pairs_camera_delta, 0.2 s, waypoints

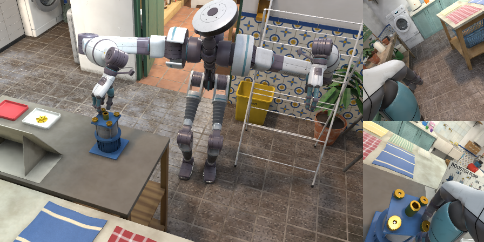R -367 -59 1719, -4 78 62, -65 46 -61, 12, tips 20 38 153, 22 86 156, 8 54 93. L 623 -113 1765, -4 78 63, 17 -61 77, 119, tips 21 14 152, 30 -130 154, 6 -130 154. Base. Camera 1253, 4 -78 -63

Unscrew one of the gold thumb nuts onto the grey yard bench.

R: position x=-1 y=+12 z=-17 rotation rx=+0.1 ry=-0.2 rz=-0.2 grip=-3 thumb thumb_x=+1 thumb_y=+0 thumb_z=+0 index index_x=+2 index_y=-9 index_z=-2 middle middle_x=+0 middle_y=+0 middle_z=+0 | L: position x=+1 y=+0 z=+0 rotation rx=-0.1 ry=+0.0 rz=+0.1
